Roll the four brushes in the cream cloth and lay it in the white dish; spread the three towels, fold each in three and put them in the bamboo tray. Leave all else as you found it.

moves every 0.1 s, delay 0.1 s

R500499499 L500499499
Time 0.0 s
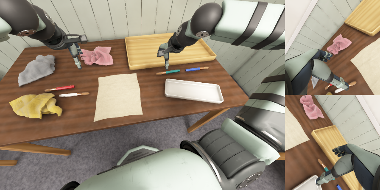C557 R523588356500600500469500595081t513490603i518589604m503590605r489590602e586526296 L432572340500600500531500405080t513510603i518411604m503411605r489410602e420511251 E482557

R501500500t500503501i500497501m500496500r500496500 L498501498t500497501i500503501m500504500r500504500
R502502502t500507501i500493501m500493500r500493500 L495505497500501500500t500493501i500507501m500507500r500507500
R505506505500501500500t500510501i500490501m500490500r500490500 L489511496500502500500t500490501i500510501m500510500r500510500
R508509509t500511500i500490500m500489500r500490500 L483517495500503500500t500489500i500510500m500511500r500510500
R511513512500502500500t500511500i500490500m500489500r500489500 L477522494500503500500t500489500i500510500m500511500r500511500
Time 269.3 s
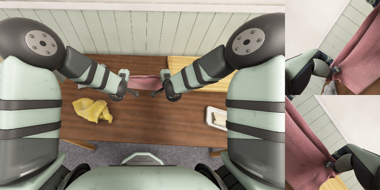C555 R526613360500581559491442581002t513530605i518544606m503545605r489538602e549525293 L475612359499581559492559419001t515471605i518457606m502459605r489462602e448527294 E500555

hold
hold
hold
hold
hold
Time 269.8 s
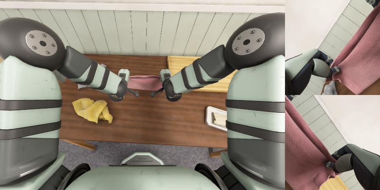C555 R526613360500581559491442581002t513530605i518544606m503545605r489538602e549525293 L475612359499581559492559419001t515471605i518457606m502459605r489462602e448527294 E500555

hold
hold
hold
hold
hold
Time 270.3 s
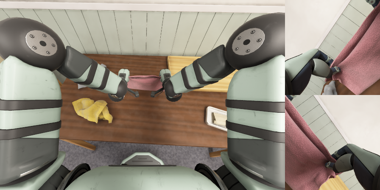C555 R526613360500581559491442581002t513530605i518544606m503545605r489538602e549525293 L475612359499581559492559419001t515471605i518457606m502459605r489462602e448527294 E500555

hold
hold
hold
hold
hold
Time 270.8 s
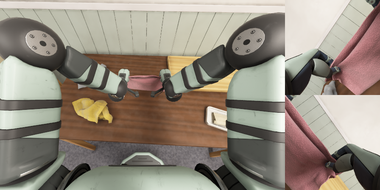C555 R526613360500581559491442581002t513530605i518544606m503545605r489538602e549525293 L475612359499581559492559419001t515471605i518457606m502459605r489462602e448527294 E500555

R500497502501500500500 L500498502501500500500
R500495506502500500500 L500496506
R500492513503500500500 L500492513503500500500
R500490519504500500500 L500489519504500500500
R500489525505500500500 L500489525505500500500
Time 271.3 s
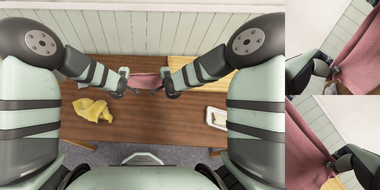C555 R526611364500579561491439579002t513530605i518544606m503545605r489538602e549525293 L475610364500579561492561421001t515471605i518457606m502459605r489462602e448527294 E500555

R499489529505500500500m501489494 L500489529506500500500
R500491531506500500500 L500491530506500500500
R500493531506500500500 L500493531506500500500t503464481
R500495531506500500500 L500496532506500500500
R500496531506500500500 L500497531506500500500
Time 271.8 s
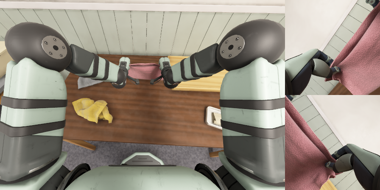C555 R526606381500573568491432573002t513530605i518544606m505545606r489538602e547528295 L475605380499573568492568427001t515471605i518456606m501459605r489462602e449530296 E500555

R500498529506500500500 L500497528505500500500
R500498524505500500500 L500498524505501499500m503510494
R500498516504500500500 L500498517504501499500
R500498510 L500499509503500500500
L500498503
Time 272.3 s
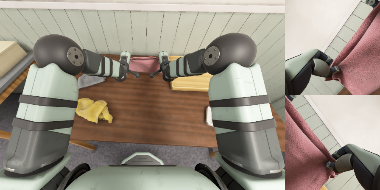C555 R526606393500568574491427567002t513530605i518544606m505546606r489538602e544536299 L475604393500567574491574433001t515470605i518456606m502458605r489462602e453537299 E500555

R500499500501500501500
hold
hold
hold
hold
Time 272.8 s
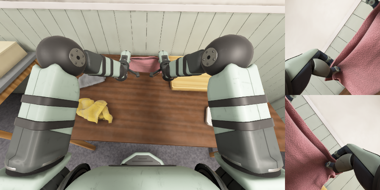C555 R526606395499567574492426567002t513530605i518544606m505546606r489538602e544537300 L475604394500567575491574434001t515470605i518456606m502458605r489462602e453538300 E500555

B500499500
B500494500
B501485499
B503474498
B504463497
